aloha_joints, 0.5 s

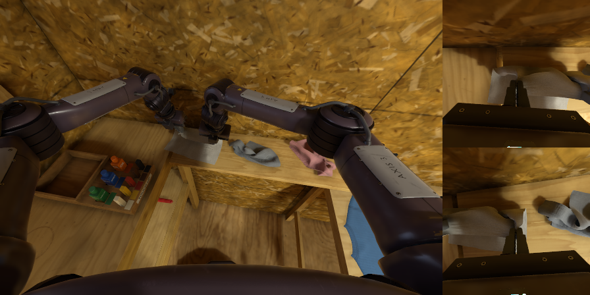R joints 81 5 -91 63 -72 -22 156, 609 27 1082, 33 3 -94, -18 -98 -9, 2. L joints 86 30 -97 62 -63 1 107, 667 181 1084, 25 -16 -95, -28 -96 9, 2. Torso joints 930. Base. Head 0 52. Camera 135 1 1634, 62 0 -79, 0 -100 0
[1.493, 0.519, -1.692, 1.077, -1.091, 0.013, 1.868, 0.02, 1.418, 0.086, -1.590, 1.102, -1.252, -0.388, 2.721, 0.02, 0.930, 0.000, 0.000, 0.000, 0.000, 0.900]

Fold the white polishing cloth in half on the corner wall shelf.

[1.444, 0.553, -1.706, 1.134, -1.069, -0.030, 1.861, 0.00, 1.355, 0.055, -1.595, 1.090, -1.258, -0.418, 2.787, 0.00, 0.930, 0.000, 0.000, 0.000, -0.001, 0.900]
